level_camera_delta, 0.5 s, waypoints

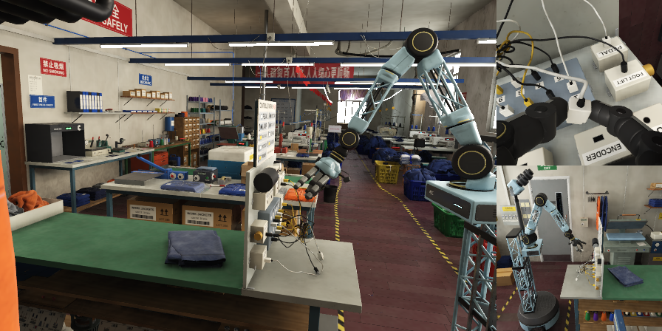R 274 344 1471, -54 84 -2, -45 -31 -84, 16, tips 0 -22 175, 30 95 176, 0 17 177, -30 107 171. Base. Camera 702, 0 15 99, 100 -3 0

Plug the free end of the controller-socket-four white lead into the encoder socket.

R410508511533451493485t500521491i500500500m500468484r500501500 B500500500
